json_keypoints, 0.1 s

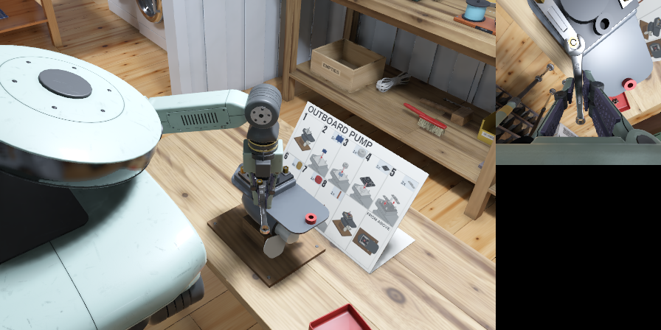R 539 106 255, 1 -1 -100, 78 -63 2, 15. Base. Camera 15 -513 1008, 48 61 -63, 79 -61 0
{"arm": {"points": [537.7, 106.7, 374.5, 525.9, 116.7, 254.3, 552.9, 95.0, 254.8]}, "base": [0.0, 0.0, 0.000]}

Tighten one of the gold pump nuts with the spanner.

{"arm": {"points": [523.9, 121.5, 374.5, 518.3, 130.0, 254.6, 529.4, 113.4, 254.5]}, "base": [-0.1, -0.2, 0.000]}
